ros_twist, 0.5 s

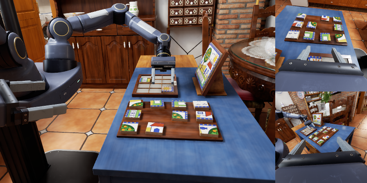R 323 -416 242, 64 74 -23, 73 -67 -14, 110. L 564 87 78, 0 -79 -61, -100 1 0, 74. Base. Camera 577 -807 435, -13 90 -41, 99 12 -5

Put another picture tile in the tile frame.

right_twist: {linear: {x: 0.000, y: -0.001, z: -0.001}, angular: {x: 0.00, y: 0.00, z: 0.00}}
right_gripper: {position: 0.110}
left_twist: {linear: {x: 0.105, y: -0.171, z: -0.025}, angular: {x: 0.00, y: 0.00, z: 0.00}}
left_gripper: {position: 0.074}
cmd_vel: {linear: {x: 0.000, y: 0.000}, angular: {z: 0.000}}
